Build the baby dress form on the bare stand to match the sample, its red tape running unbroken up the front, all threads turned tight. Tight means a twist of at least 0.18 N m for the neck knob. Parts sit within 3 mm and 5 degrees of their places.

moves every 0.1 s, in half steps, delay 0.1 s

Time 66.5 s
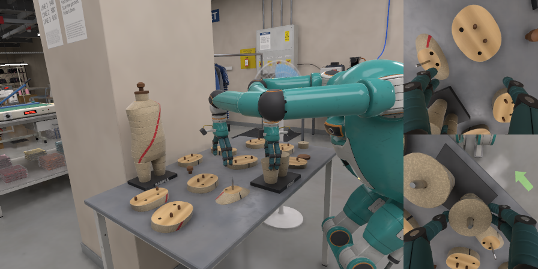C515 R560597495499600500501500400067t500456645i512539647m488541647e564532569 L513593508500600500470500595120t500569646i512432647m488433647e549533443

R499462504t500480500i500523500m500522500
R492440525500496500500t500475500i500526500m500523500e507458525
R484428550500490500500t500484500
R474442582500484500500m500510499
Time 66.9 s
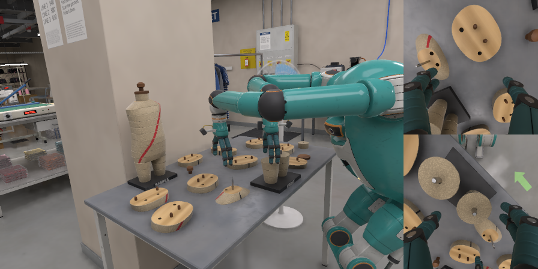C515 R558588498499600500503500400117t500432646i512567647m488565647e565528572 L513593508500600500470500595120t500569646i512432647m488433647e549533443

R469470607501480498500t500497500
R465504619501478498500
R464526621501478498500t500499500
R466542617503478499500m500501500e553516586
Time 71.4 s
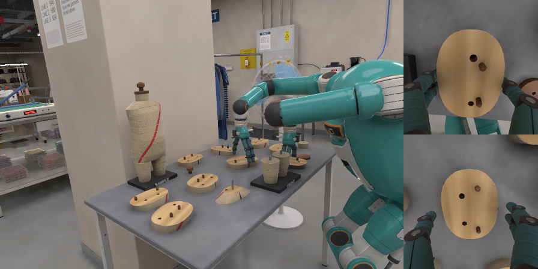C515 R542610557501600500541500409126t500426646i512572647m488572646e589535612 L594617543500600500563500578098t500559646i512444647m488444647e561546477

L500480500500502500500t500483501i500516501m500516501
L497458495500508500500
L490428484500528500500i500514501m500514501
L483400474500548500500
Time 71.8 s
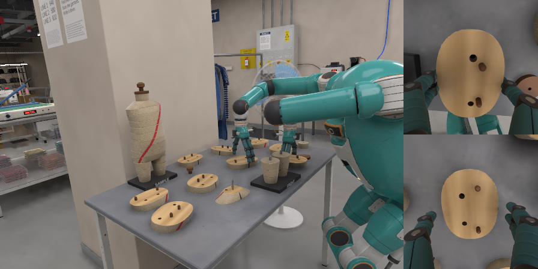C515 R542610557501600500541500409126t500426646i512572647m488572646e589535612 L594614543500600500564500577095t500557646i512445647m488446647e561544477

L475388459500568500500
L467392446498584499500
L453408429498596499500
L440426416498602499500
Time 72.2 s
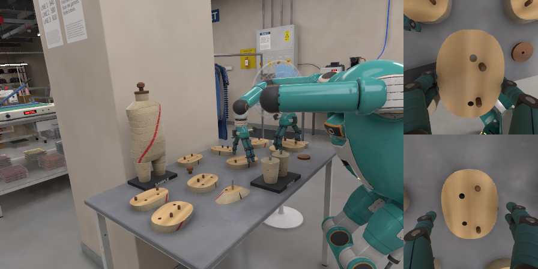C515 R542610557501600500541500409126t500426646i512572647m488572646e589535612 L589591535500600501592500538095t500558646i512445647m488446647e555530468

L429450405500604500500
L427470400500602500500
L431496405497594501500
L443514421497580501500
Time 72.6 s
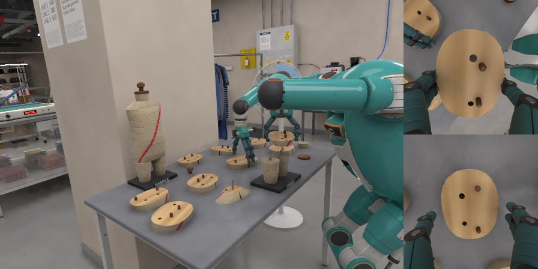C515 R542610557501600500541500409126t500426646i512572647m488572646e589535612 L575579515500600501593500464095t500558646i512445647m488446647e549526444

L464524449498552499500
L482526476498526499500
L494518494
L498506499
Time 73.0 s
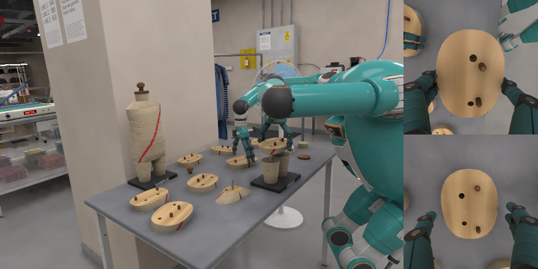C515 R542610557501600500541500409126t500426646i512572647m488572646e589535612 L566583503500600500571500430095t500558646i512445647m488446647e548530430

hold
hold
L500500500
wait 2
L502504501
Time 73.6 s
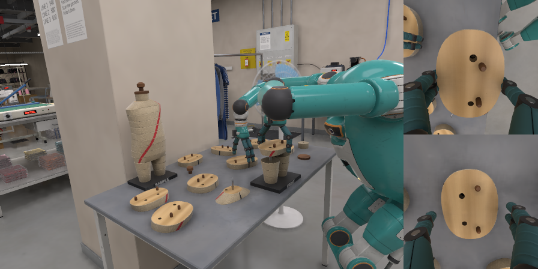C515 R542610557501600500541500409126t500426646i512572647m488572646e589535612 L566584503500600500571500429095t500558646i512445647m488446647e548530430

L503510499
L501518498
L500522500
L500524500501502498500
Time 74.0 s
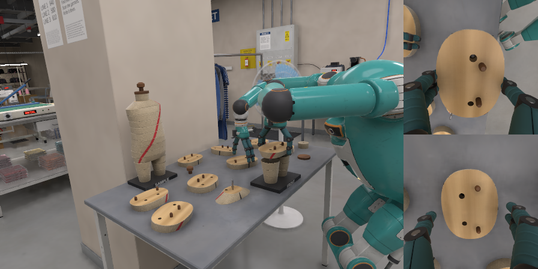C515 R542610557501600500541500409126t500426646i512572647m488572646e589535612 L566587503500600500571500429095t500558646i512445647m488446647e548532430

L500524500
L500516500500500500500
hold
hold
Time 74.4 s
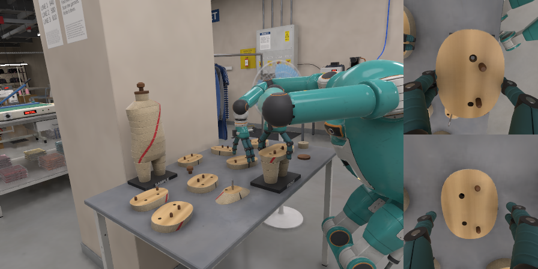C515 R542609557501600500541500409126t500426646i512572647m488572646e589535612 L566591503501600500570499429094t500557646i512446647m488446647e549534430

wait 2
R497510501t500504500i500495500m500495500 L500500500t500491501i500507501m500507501
R497522503 L500498500t500501500i500500501m500500501
R499530502t500504500m500495500 Lt500501500i500499500m500499500
R500528500t500503500i500496500m500495500 L500498500t500502500i500498500m500498500
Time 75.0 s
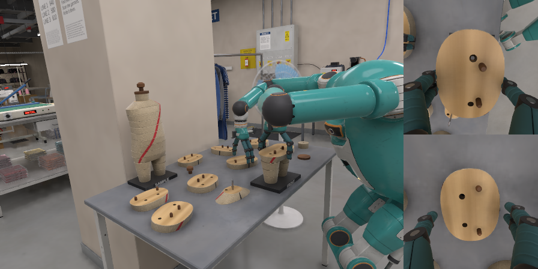C515 R541611557501600500541500409124t500429646i512569647m488570647e589536612 L566591503501600500570499429096t500558646i512445647m488446647e548534430

R500524500t500503500i500496500m500495500 Lt500502500i500497500m500497500
R500516500t500503500i500496500m500495500e500500500 L500496500t500507500i500491500m500492500
R500508500t500503500i500496500m500499500 L499482497t500516499i500482499m500481499
Rt500503499i500496499m500501500 L495466490500498500500t500513500i500487500m500486500
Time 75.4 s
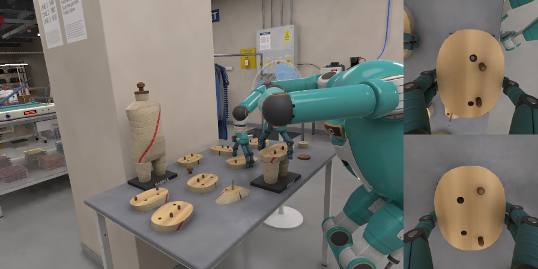C515 R541617557501600500541500409113t500433646i512564647m488563647e588538612 L566591503501600500570499429105t500563646i512440647m488441647e548534430

Rt500499500i500501500m500499500 L484454466500490500500i500491500m500491500e504466461
Rt500506501i500495501m500493501 L470452434500482500500t500501500i500498500m500499500e511464426
Rt500513503i500489503m500487502 L462468406500476500500e521476400
R500500500t500518503i500485502m500485502 L457490388501472498500e534490385
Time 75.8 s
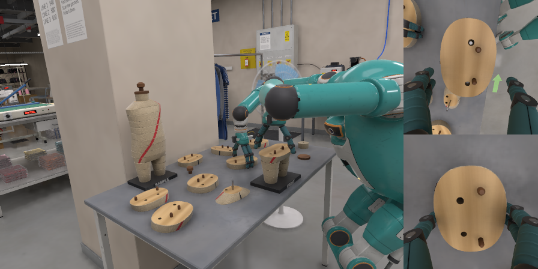C515 R541617557501600500541500409112t500434646i512563646m488563646e588538612 L563582496500600500575500434126t500576645i512425647m488426647e550528422

L457506382500470500500e545496376
Rt500518502i500485502m500484502 L458514380498470499500e554498381
L459518382498472499500e561498393
R500496500 L459520384500472500500e568494404
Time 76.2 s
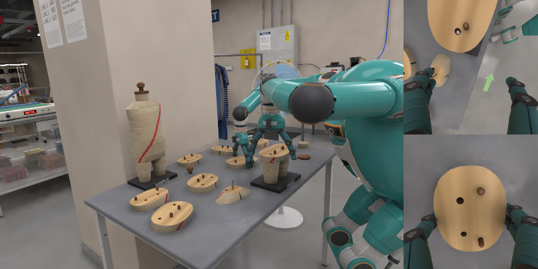C515 R541617557501600500541499409108t500436646i512562647m488562647e588538612 L553582471501600501588500452126t500575645i512426646m488426647e559526396

R501480498500504500500 L459522382499472502500e574488410
R504460493500510500500 L458520380497470501500e574482423
R513430477500528500500 L459522382498470499500
R523404459500550500500 L459522384500472500500
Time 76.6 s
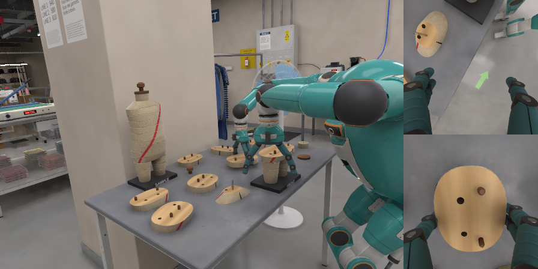C515 R542613557501600500537499407108t500437646i512562647m488562647e589536612 L545586445500600500596500472126t500575645i512426646m488426647e574524377

R532396443500572500500 L460522381500472500500
R538396432500584500500 L459520382499470502500
R543404423500590500500 L460520385499470502500
R545414418501594498500e463458457 L461520389499472502500
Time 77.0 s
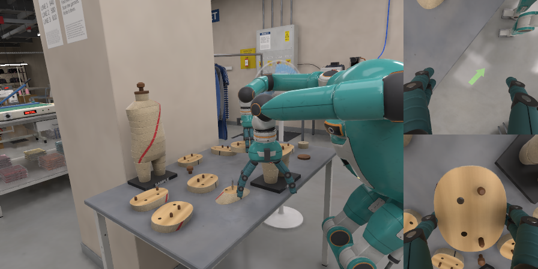C515 R548592546500600500490500400108t500437646i512562647m488562647e587527610 L536591420501600500600500493126t500575645i512426646m488426647e587521367

R546436412501594498500e460462448 L465516403497476501500e524492491
R550454407501592498500e456470440 L471514418498480499500
R551468403498592499500e456472432 L478508437499486502500
R552482399498592499500e455474421 L485510453500490500500
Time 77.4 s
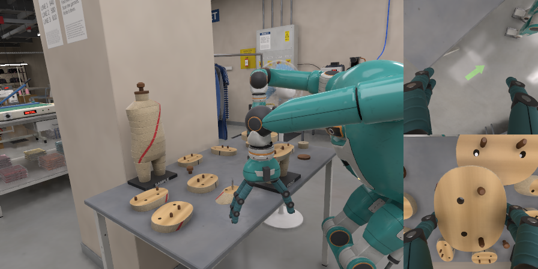C515 R557579530500600501436501423108t500437646i512562647m488562647e578520599 L529594401500600500600500509126t500575645i512426646m488426647e593520364

R552488399498590499500 L491506470500492500500
R551490403498588499500 L496504486
R545492416498576499500
R531496441500554500500
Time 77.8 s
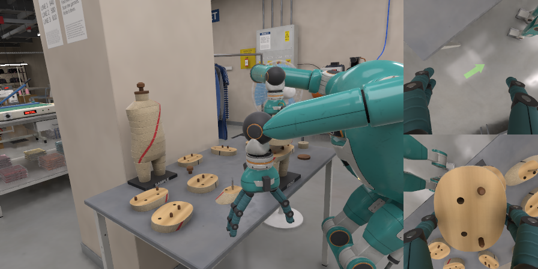C515 R569574506500600500401500487108t500437646i512562647m488562647e569514581 L526596392501600500599499517126t500575645i512426646m488426647e593520364

R518498468500532500500
R508498488498514499500
R501498496498504499500
R500500500
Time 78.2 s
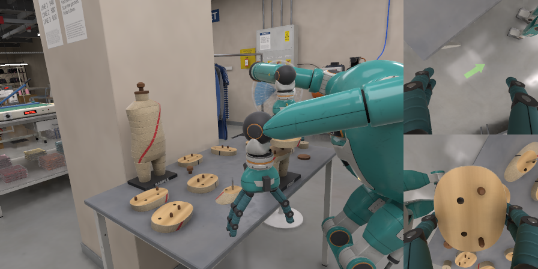C515 R574574497500600500401500515108t500437646i512562647m488562647e567512571 L526596392500600500599500517126t500575645i512426646m488426647e593520364

R500500500
hold
hold
B500501498
B501504493
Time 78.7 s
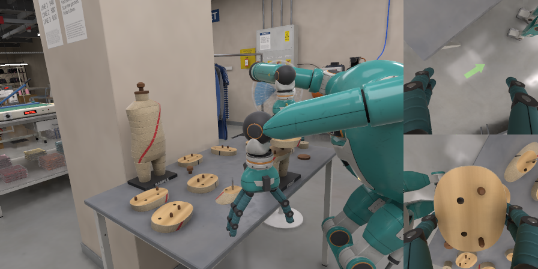C515 R574574497500600500401500515108t500437646i512562647m488562647e567513572 L526596392500600500599500517126t500575645i512426646m488426647e593520364

B502509484
B502515474
B503520464
B504525456
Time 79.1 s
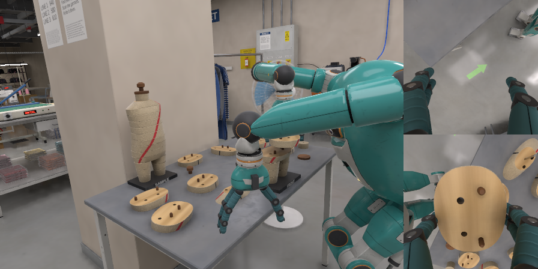C515 R573574498500600500402500519108t500437646i512562647m488562647e569513572 L521596394500600500599500512126t500575645i512426646m488426647e587520363

B505528448
B506531442
B506534438
B507536436
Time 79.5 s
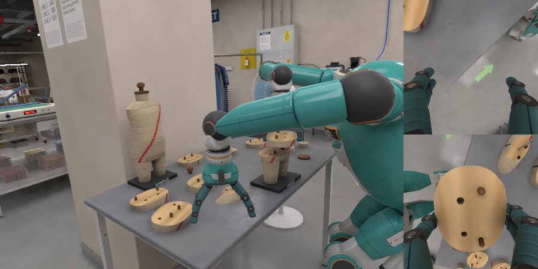C515 R572574499500600500406500534108t500437646i512562647m488562647e579513573 L504596404500600500600500497126t500575645i512426646m488426647e565520364

B507536434
B507536434
B507535435
B507534438
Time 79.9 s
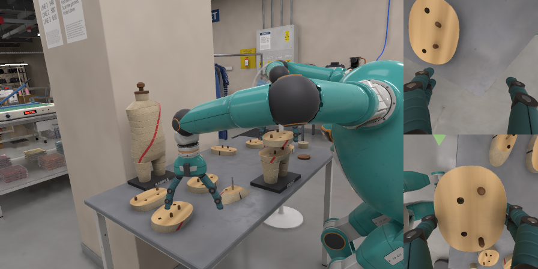C515 R569574501500600500415500553108t500437646i512562647m488562647e591513572 L483596424500600500597499476126t500575645i512426646m488426647e537520370

B506532443
B505528449
B504524456
B503520464
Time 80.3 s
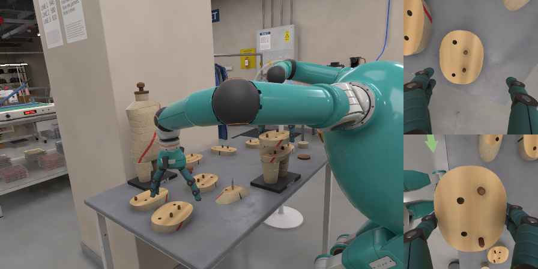C515 R567574503500600500425500567108t500437646i512562647m488562647e601513570 L470596441501600500592499460126t500575645i512426646m488426647e513520379

B502515473
B501509483
B501504492
hold
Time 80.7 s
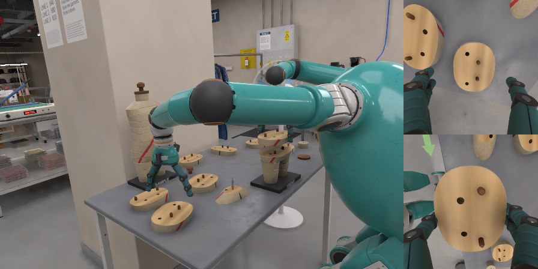C515 R567574504500600500430500572108t500437646i512562647m488562647e606513568 L465596449500600500589499454126t500575645i512426646m488426647e502520386

hold
hold
hold
R499510496
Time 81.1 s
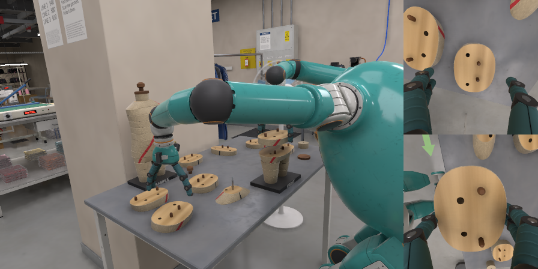C515 R567574504500600500430500572108t500437646i512562647m488562647e606513568 L465596449500600500589500454126t500575645i512426646m488426647e502520386

R500522494501498502500
R499528492501496502500
R499524492501496502500
R499522496
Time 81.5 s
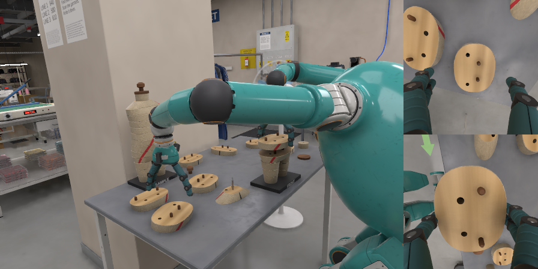C515 R567579503499600500429499571108t500437646i512562647m488562647e605515567 L465596449500600500589500454126t500575645i512426646m488426647e501520386

R499522498
R500522500
R500520500
R500514500
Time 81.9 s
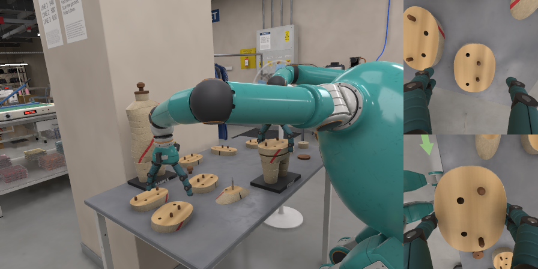C515 R567583502499600500429499570108t500437646i512562647m488562647e604518567 L465596449500600500589500454126t500575645i512426646m488426647e501520386

hold
hold
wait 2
R500500500t500508501i500492501m500492501 L502514495
R500498500t500501500i500500501m500500501 L503528490500498500500
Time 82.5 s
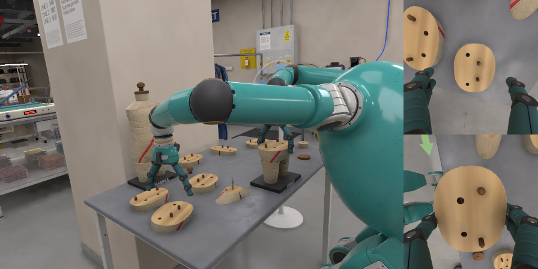C515 R567584502499600500429499570108t500437646i512562647m488562647e604519567 L465596449500600500589500454126t500575645i512426646m488426647e501520386

Rt500499500i500502500m500502500 L505548485
Rt500498500i500503500m500503500 L505558483500496500500
R500498500t500496501i500503500m500503500 L504552488
R500496500t500492500i500508500m500508500 L502534495
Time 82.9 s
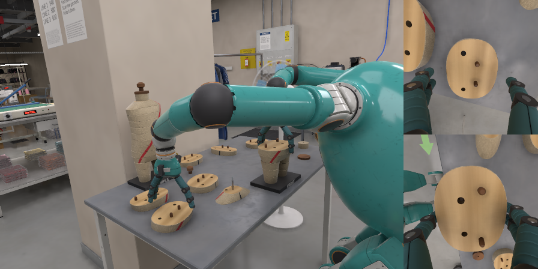C515 R567584502499600500429499570113t500435645i512565647m488565647e604519567 L466607446500600499590499455126t500575645i512426646m488426647e501522385

R503482503t500491500i500508500m500508500 L502516499
R506466511
R520456537500498500500
R534458569500496500500
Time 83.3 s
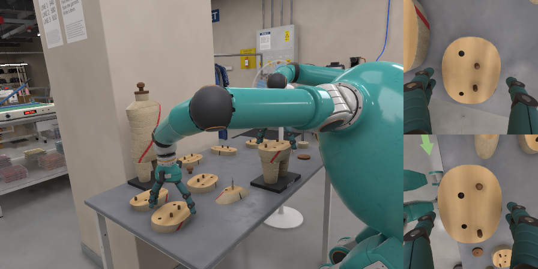C515 R567580503499600500429499570126t500426646i512573647m488574646e605516568 L466610446500600500590499456126t500575645i512426646m488426647e501523385

R544478597500496500500
R547502611499496498500e616504560
R547522617499496498500e618514549
R544532616e619518540
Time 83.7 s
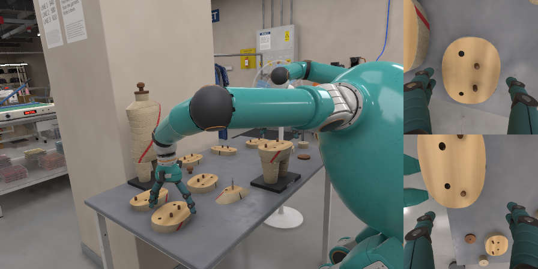C515 R577576525499600500427499568126t500425646i512574647m488574647e625515579 L466610446500600500590500456126t500575645i512426646m488426647e501523385

R542540615501498497500e610522528
R540542615501498497500e600520517
R537542614e592514507
R539542613500498500500e585510501
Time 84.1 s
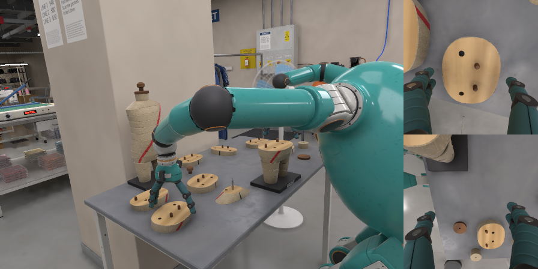C515 R586585550500600499426500567126t500425646i512574647m488574647e649519585 L466610446500600500590500456126t500575645i512426646m488426647e501523385

R539542613502496499500
R539546613
R537548612
R538552610500498500500
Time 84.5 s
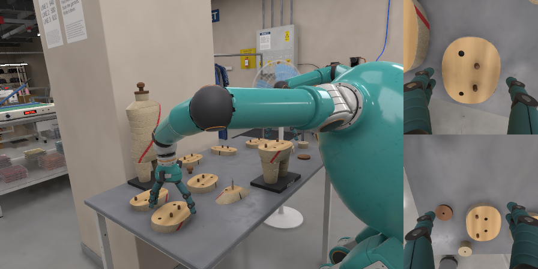C515 R594594574500600499424501565126t500425646i512574647m488574647e665522585 L466610446500600500590500456126t500575645i512426646m488426647e501523385

R532556593
R525558574
R515550546
R508536523
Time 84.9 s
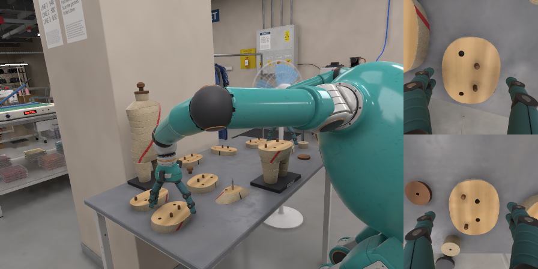C515 R601606592500600499424501565126t500425646i512574647m488574647e671525585 L466610446500600500590500456126t500575645i512426646m488426647e501523385

R503518508
R501506502
hold
hold
hold
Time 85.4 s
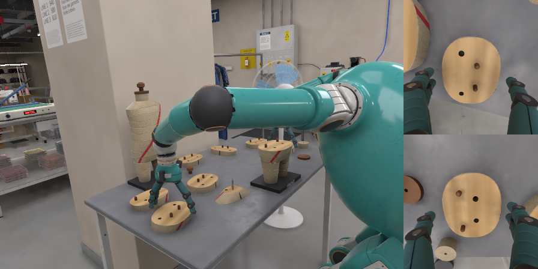C515 R601610594500600499424501565126t500425646i512574647m488574647e671527585 L466610446500600500590500456126t500575645i512426646m488426647e501523385

L499520498t500494500i500506500m500505500
L497538499
L498540501t500495500i500505500m500505500
L500530500t500496500i500505500m500504500
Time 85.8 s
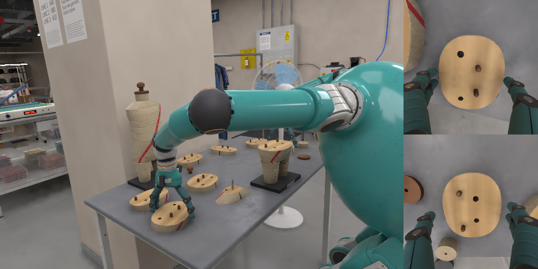C515 R601610594500600499424501565126t500425646i512574647m488574647e671527585 L466615445500600500590499455122t500570645i512431647m488431647e501525386

L500516500501500502500t500501500i500505500m500504500
Li500505500m500504500
Lt500497502i500502501m500502501
Lt500487503i500506502m500505502
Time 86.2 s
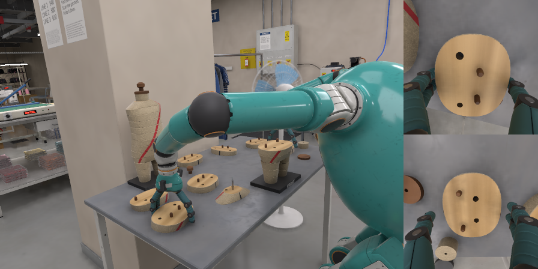C515 R601610594500600499424501565126t500425646i512574647m488574647e671527585 L466617446500600500590500455119t500571645i512435646m488435647e500527387

Lt500480504i500511503m500510503
Lt500480504i500514503m500513503
Lt500483503i500516503m500515503
Li500517503m500516503
hold
L500498500
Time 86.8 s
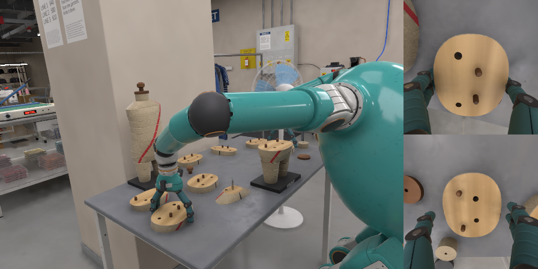C515 R601610594500600499424501565126t500425646i512574647m488574647e671527585 L466617445499600500590500455115t500565646i512434647m488434647e500527387

L505482502
L514462508
L538440522500504500500
L564428536500506500500
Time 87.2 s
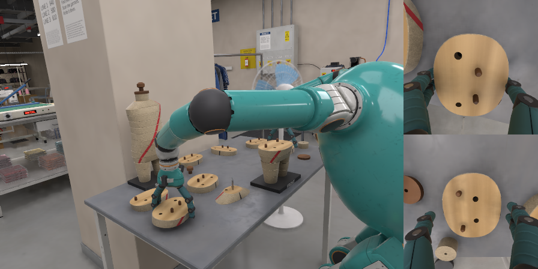C515 R601610594500600499424501565126t500425646i512574647m488574647e671527585 L468612447500600500589500455115t500565646i512434647m488434647e501525386

R500500500 L585428548500508500500
L596434554499510498500
L604438558499510498500
L605440560499510498500e486492533
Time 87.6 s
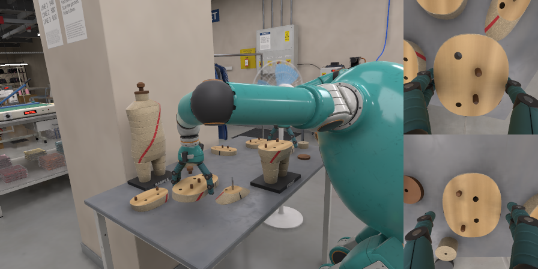C515 R601610594500600499424501565126t500425646i512574647m488574647e671527585 L487597457499600500586500449115t500565646i512434647m488434647e502521385

L604444558499510498500
L604444558499510498500
L606446557499510498500
L605444560500510500500
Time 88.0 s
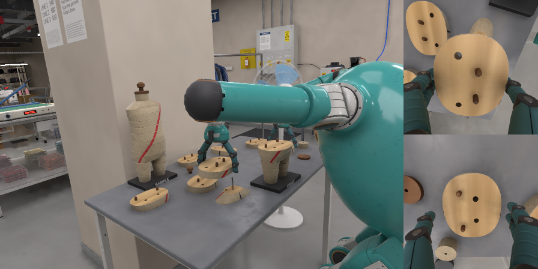C515 R601610594500600499424501565126t500425646i512574647m488574647e671527585 L509585470500600500582500443115t500565646i512434647m488434647e498520394

L605446560500510500500e477500602
L607448559499510498500e484490614
Re500496500 L609454560499510498500
L610460562499510498500
